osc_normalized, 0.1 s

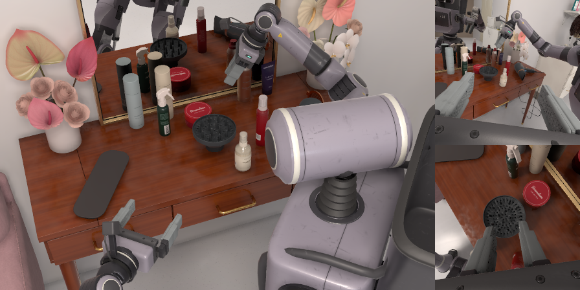R 487 -491 248, 42 19 -89, 36 -93 -3, 34. L 397 103 325, 5 -100 -7, -100 -5 -2, 94. Camera -62 767 1242, 31 -67 -68, -91 -41 -1

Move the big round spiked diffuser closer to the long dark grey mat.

[0.075, -0.019, -0.138, -0.065, 0.148, -0.027, 0.27, 0.000, 0.000, 0.000, 0.000, 0.000, 0.000, -1.00]
